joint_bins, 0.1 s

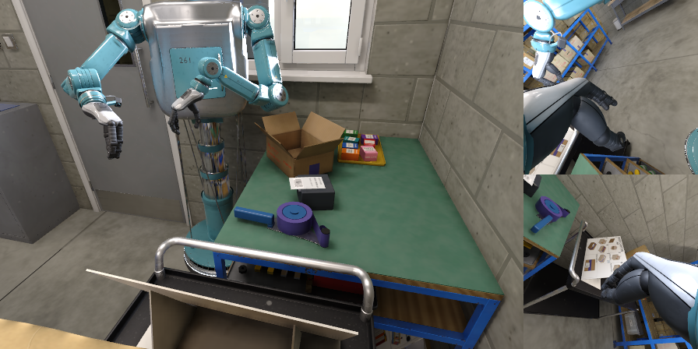R joints 45 36 -41 92 49 -53 -14, 584 -182 1092, 35 -3 -94, 66 71 22, 0, tips 15 41 124, 22 51 125, 5 50 125. L joints 28 13 -53 123 30 -87 12, 313 -40 1058, -4 -4 -100, -54 84 -1, 56, tips 11 -10 121, 25 -79 129, 4 -82 126. Torso joints 473. Base. Camera 1303 176 1409, -87 4 -49, 7 100 -3

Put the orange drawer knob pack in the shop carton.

128 128 128 128 128 128 128 0 128 128 128 128 128 128 128 128 128 122 143 138 134 140 134 123 158 128 128 128 127 126 128 128 128 128 128 128 128 128
